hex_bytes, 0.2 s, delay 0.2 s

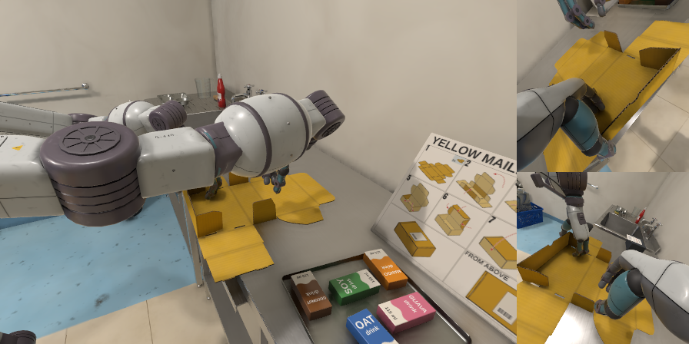R 36 400 704, -15 99 -7, -37 1 93, 29, tips 21 33 154, 30 82 155, 6 83 155. L -215 490 811, -26 96 -2, -96 -27 -8, 75, tips 21 -6 153, 30 -101 154, 6 -104 154. Base. Camera 523, -1 46 89, 100 2 0

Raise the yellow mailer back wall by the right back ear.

82B7CB9667FF7FB84BE8980282F8008007B48018007CC8018008008008008008005D5800800800800800800800800800800800800
